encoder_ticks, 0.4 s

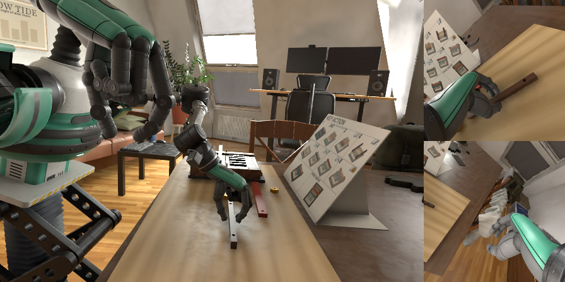R joints 147 97 -95 123 -90 91 -154, 419 -383 303, 1 0 -100, 100 -1 1, 22, tips 15 28 124, 24 65 125, 6 65 125, -10 40 66, -22 39 59. L joints 102 24 -104 109 44 -81 100, 524 -8 31, 5 -1 -100, -99 -11 -5, 20, tips 15 -29 124, 24 -64 125, 6 -64 125, -10 -40 66, -22 -39 60. Torso joints 162. Base. Camera 545 -659 352, -12 97 -20, 99 14 5
3715,3153,972,3449,1020,3086,300,22,15,28,124,24,65,125,6,65,125,-10,40,66,-22,39,59,3211,2318,867,3284,2545,1129,3191,20,15,-29,124,24,-64,125,6,-64,125,-10,-40,66,-22,-39,60,162,0,0,2048

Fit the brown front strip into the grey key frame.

3715,3153,972,3449,1020,3086,300,22,14,28,124,24,65,125,6,65,125,-10,40,66,-21,39,59,3211,2318,868,3284,2545,1129,3191,0,15,-37,124,24,-55,125,6,-55,126,-10,-40,67,-21,-39,60,162,0,0,2048
